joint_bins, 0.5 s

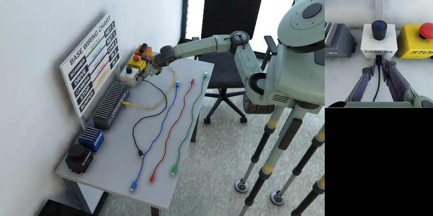R joints 72 98 -93 106 -107 54 41, 843 -157 50, 63 1 -78, 2 -100 0, 16. Torso joints 600. Base. Camera 350 918 1093, 22 -63 -74, -95 -32 0

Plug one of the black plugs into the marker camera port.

128 128 128 128 127 128 129 66 128 128 128 128
